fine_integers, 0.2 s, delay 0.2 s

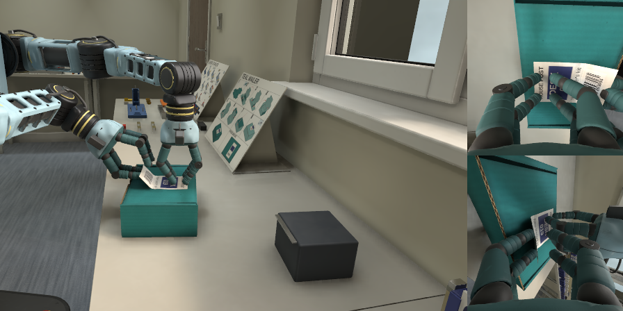R 516 -15 114, 81 10 -57, 57 7 82, 20, tips 18 -23 130, 19 13 129, -19 14 129, -19 -21 130. L 592 1 88, 1 0 -100, -98 -21 -1, 12, tips 19 14 131, 19 -14 131, -19 -14 131, -19 15 131. Base. Camera 760 -758 397, -6 95 -31, 100 8 6
51611,-1486,11388,15561,17584,9213,1969,1833,-2305,12997,1857,1284,12870,-1857,1424,12872,-1857,-2067,12957,59176,62,8820,-24390,19778,-129,1171,1883,1427,13070,1857,-1365,13082,-1857,-1364,13070,-1857,1498,13101,0,0,0

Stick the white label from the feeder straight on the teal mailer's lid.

51775,-1515,11534,15571,17586,9189,2094,1830,-2282,13068,1857,1437,12969,-1857,1699,13029,-1857,-2181,13032,59222,87,8359,-24407,19821,-61,1776,1884,1432,13067,1857,-1925,13196,-1857,-2172,13368,-1857,1523,13104,18,3,1
